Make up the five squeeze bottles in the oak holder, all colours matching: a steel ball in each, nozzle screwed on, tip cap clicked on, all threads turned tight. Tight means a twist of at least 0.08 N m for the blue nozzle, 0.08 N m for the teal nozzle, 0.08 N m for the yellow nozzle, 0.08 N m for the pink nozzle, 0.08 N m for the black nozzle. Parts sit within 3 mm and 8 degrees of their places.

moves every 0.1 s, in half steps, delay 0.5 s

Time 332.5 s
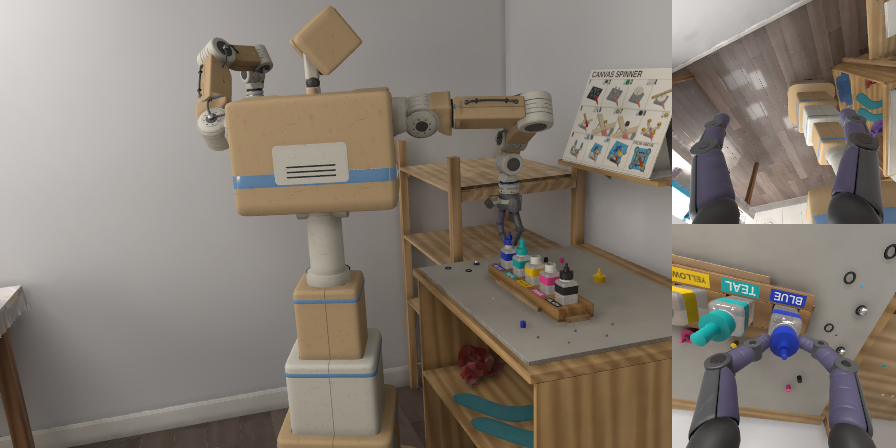C513 R624629704500600500472500596028t500478645i500522646e628530659 L431549788500600500599500487126t500575646i500426647e412477734

R498500498500604500500t500510497i500484495
R498498498500566500500t500504499i500495499
R498496498500526500500t500499500i500501500
Rt500497500i500503500
Rt500496500i500504500
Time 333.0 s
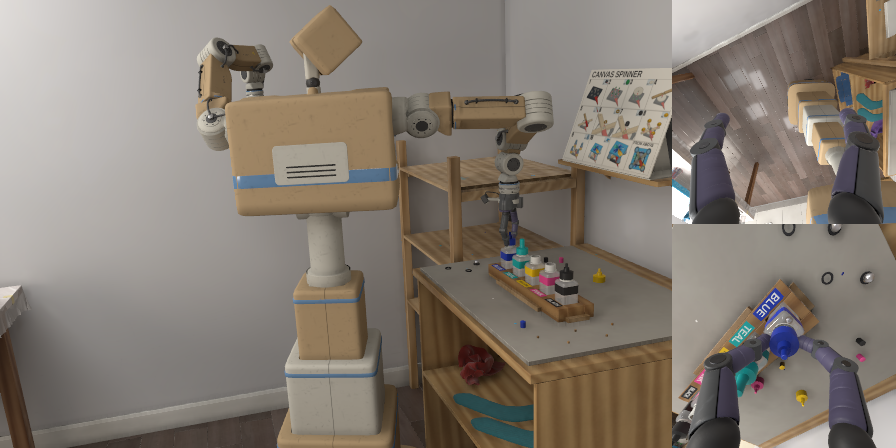C513 R624629704500600500567500575028t500478645i500522646e628530659 L431549788500600500599500487126t500575646i500426647e411477734

hold
Rt500498500
hold
R498496498500480498500t500499500i500501500
R498496498500438498500t500499500i500501500
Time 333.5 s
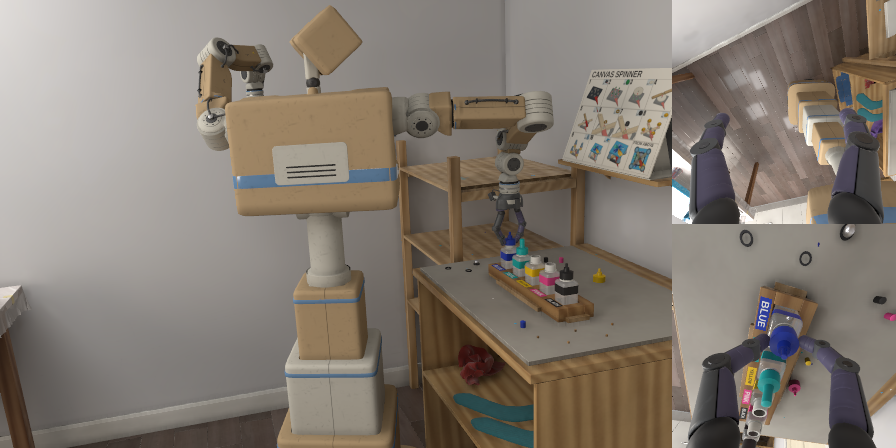C513 R624629704500600500590500543033t500475646i500524646e628530659 L431549788500600500599500487126t500575646i500426647e411477734

R496496497500404500500t500499500
R496496499500394500500t500499500i500501500
R496496499500390500500
R498496498500388500500
R498496498500392500500
